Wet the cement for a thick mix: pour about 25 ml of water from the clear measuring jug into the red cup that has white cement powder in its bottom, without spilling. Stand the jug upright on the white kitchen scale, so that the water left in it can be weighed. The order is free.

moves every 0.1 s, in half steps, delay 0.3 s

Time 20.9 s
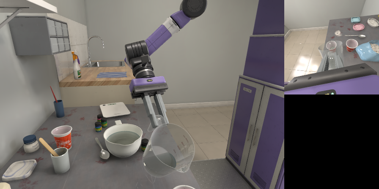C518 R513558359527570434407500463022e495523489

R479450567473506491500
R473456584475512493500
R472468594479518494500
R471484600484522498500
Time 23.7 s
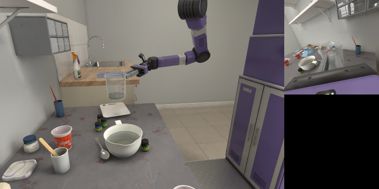C518 R472554504429519432431500572022e604525548

R492566519500506500500
R495554511500504500500
R497542506
R500528502
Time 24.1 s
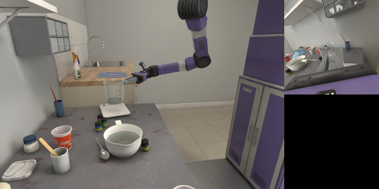C518 R468569514422517439438501579022e601532541

R500516500
R500506500
hold
hold
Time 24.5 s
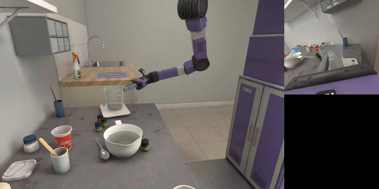C518 R468578516422518440439501580022e598535538

R502500498500500500539
hold
hold
hold
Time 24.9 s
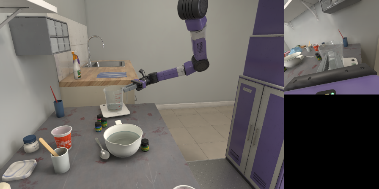C518 R468578516422517440439500579022e598535537

R500498500
R504496504
R511492509
R522484516
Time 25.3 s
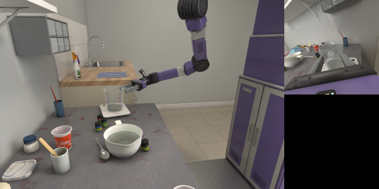C518 R468578515422517440439501580061e598535537

R533472522
R539456528
R542440531e545466509
R537434528
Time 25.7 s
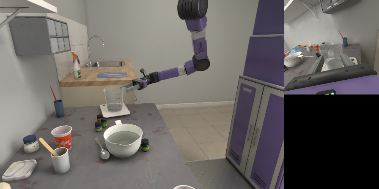C518 R471576518422517440439501580061e602533539

R529438521
R517452512500500502500
R511466507
R506480503
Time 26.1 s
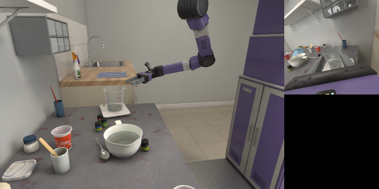C518 R479564524422517440439501580061e611525542

hold
R500498500
hold
hold
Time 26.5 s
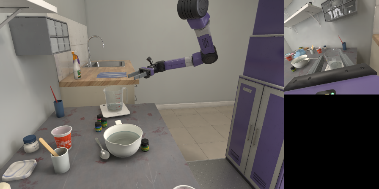C518 R482558526421517441440500580061e614523542

hold
hold
hold
hold
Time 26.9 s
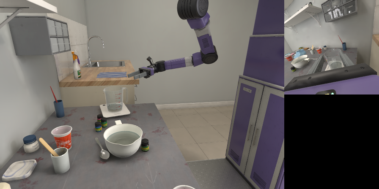C518 R482558526421517440440500580061e613523542

hold
hold
hold
hold
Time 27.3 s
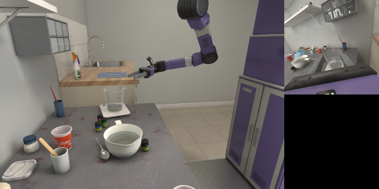C518 R482558526421517440440500580061e613523542

hold
hold
hold
hold
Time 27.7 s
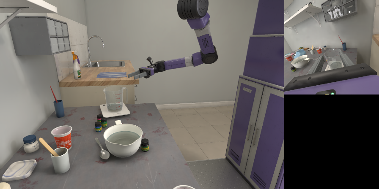C518 R482558526421517440440500580061e613523542

hold
hold
hold
hold
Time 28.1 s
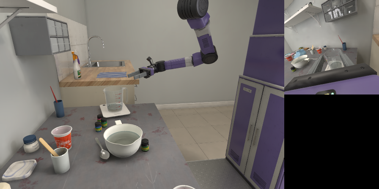C518 R482558526421517440440500580061e613523542

hold
hold
hold
hold
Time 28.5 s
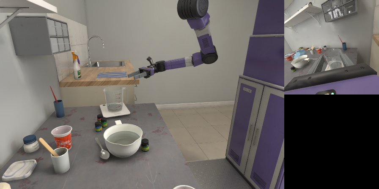C518 R482558526421517440440500580061e613523542

done
